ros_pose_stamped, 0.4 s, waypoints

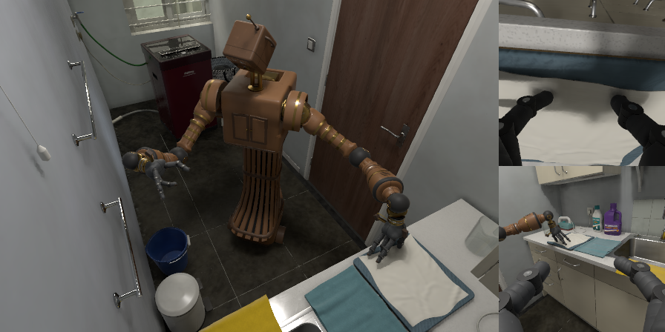R 650 -119 1228, 9 100 0, 100 -9 0, 70, tips 0 -44 145, 23 103 129, 0 43 147, -23 103 129. L 517 743 944, 20 20 -96, -71 71 0, 62, tips 0 41 145, 23 -103 129, 0 -39 146, -23 -103 129. Camera 1314 395 1998, -70 -24 -67, -32 95 -1
right_pose: {position: {x: 0.6499, y: -0.1195, z: 1.2282}, orientation: {x: -0.521, y: -0.476, z: -0.523, w: 0.478}}
right_gripper: {position: 0.0695}
right_thumb: {thumb_x: 0.0000, thumb_y: -0.0445, thumb_z: 0.1448}
right_index: {index_x: 0.0230, index_y: 0.1025, index_z: 0.1292}
right_middle: {middle_x: 0.0000, middle_y: 0.0427, middle_z: 0.1465}
right_ring: {ring_x: -0.0230, ring_y: 0.1025, ring_z: 0.1292}
left_pose: {position: {x: 0.5169, y: 0.7433, z: 0.9440}, orientation: {x: -0.378, y: 0.915, z: 0.054, w: 0.131}}
left_gripper: {position: 0.0623}
left_thumb: {thumb_x: 0.0000, thumb_y: 0.0411, thumb_z: 0.1451}
left_index: {index_x: 0.0230, index_y: -0.1030, index_z: 0.1286}
left_middle: {middle_x: 0.0000, middle_y: -0.0390, middle_z: 0.1463}
left_ring: {ring_x: -0.0230, ring_y: -0.1030, ring_z: 0.1287}

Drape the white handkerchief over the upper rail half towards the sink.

right_pose: {position: {x: 0.6498, y: -0.1171, z: 1.2280}, orientation: {x: -0.521, y: -0.476, z: -0.522, w: 0.478}}
right_gripper: {position: 0.0699}
right_thumb: {thumb_x: 0.0000, thumb_y: -0.0442, thumb_z: 0.1452}
right_index: {index_x: 0.0230, index_y: 0.1023, index_z: 0.1293}
right_middle: {middle_x: 0.0000, middle_y: 0.0430, middle_z: 0.1465}
right_ring: {ring_x: -0.0230, ring_y: 0.1023, ring_z: 0.1293}
left_pose: {position: {x: 0.5147, y: 0.7444, z: 0.9425}, orientation: {x: -0.378, y: 0.915, z: 0.053, w: 0.130}}
left_gripper: {position: 0.0525}
left_thumb: {thumb_x: 0.0000, thumb_y: 0.0361, thumb_z: 0.1451}
left_index: {index_x: 0.0230, index_y: -0.1034, index_z: 0.1281}
left_middle: {middle_x: 0.0000, middle_y: -0.0340, middle_z: 0.1463}
left_ring: {ring_x: -0.0230, ring_y: -0.1034, ring_z: 0.1281}
